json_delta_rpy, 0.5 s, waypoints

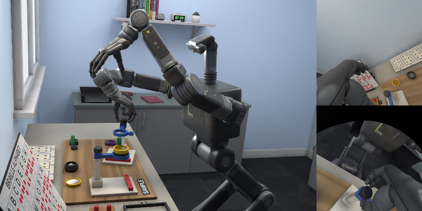R 434 -75 181, 0 1 -100, -97 26 0, 36, tips 15 21 125, 24 72 125, 6 73 126, -10 40 66, -21 39 59. L 595 179 443, 0 0 -100, -100 0 0, 96, tips 15 12 123, 21 -106 124, 4 -106 125, -13 -107 122, -28 -104 102. Base. Camera 973 1408 669, -42 -87 -25, -91 41 7

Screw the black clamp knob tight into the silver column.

{"right": {"position": {"x": 1.0, "y": -0.6, "z": -0.5}, "rotation": {"roll": -0.1, "pitch": 0.1, "yaw": -7.7}, "grip": 0.22, "thumb": {"thumb_x": 0.1, "thumb_y": 9.0, "thumb_z": 0.0}, "index": {"index_x": 0.0, "index_y": -6.6, "index_z": 0.0}, "middle": {"middle_x": 0.0, "middle_y": -8.4, "middle_z": 0.0}, "ring": {"ring_x": -0.1, "ring_y": -0.1, "ring_z": -0.4}, "little": {"little_x": 0.1, "little_y": 0.3, "little_z": -0.4}}, "left": {"position": {"x": 0.8, "y": -0.5, "z": -0.7}, "rotation": {"roll": 0.0, "pitch": 0.2, "yaw": 0.0}}, "base": {"forward": -0.1, "left": 0.1, "turn_left": 0.0}}
